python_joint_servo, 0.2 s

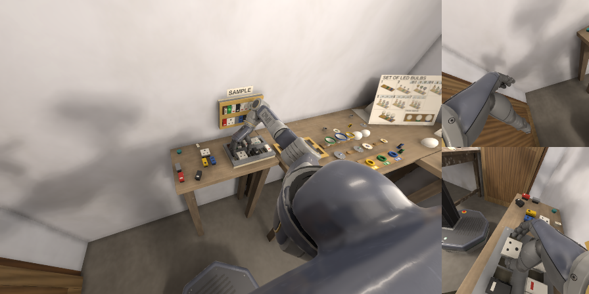R joints 56 69 -61 39 92 -111 -83, 452 -416 47, -34 10 -93, 28 96 0, 52, tips 15 13 124, 24 80 125, 6 80 126, -10 41 61, -22 40 55. L joints 83 93 -46 114 92 -97 32, 390 321 314, 0 0 -100, -100 0 0, 96, tips 15 12 123, 21 -106 124, 4 -106 125, -13 -107 122, -28 -104 102. Torso joints 522. Base. Head -35 45. Camera 100 -47 586, 58 -40 -70, -57 -82 0
right.servo_j([0.978, 1.202, -1.069, 0.677, 1.607, -1.930, -1.442])
right.gripper.move(0.052)
right.move_thumb(0.015, 0.013, 0.124)
right.move_index(0.024, 0.080, 0.125)
right.move_middle(0.006, 0.080, 0.126)
right.move_ring(-0.010, 0.041, 0.061)
right.move_little(-0.022, 0.040, 0.055)
left.servo_j([1.448, 1.631, -0.802, 1.988, 1.601, -1.699, 0.553])
left.gripper.move(0.096)
left.move_thumb(0.015, 0.012, 0.123)
left.move_index(0.021, -0.106, 0.124)
left.move_middle(0.004, -0.106, 0.125)
left.move_ring(-0.013, -0.107, 0.122)
left.move_little(-0.028, -0.104, 0.102)
torso.move(0.522)
base.move(0.000, 0.000, 0.000)
head.move(-0.604, 0.778)

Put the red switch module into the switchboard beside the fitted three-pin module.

right.servo_j([0.997, 1.209, -1.044, 0.742, 1.618, -1.943, -1.368])
right.move_thumb(0.015, 0.014, 0.125)
right.move_ring(-0.010, 0.041, 0.063)
right.move_little(-0.021, 0.040, 0.057)
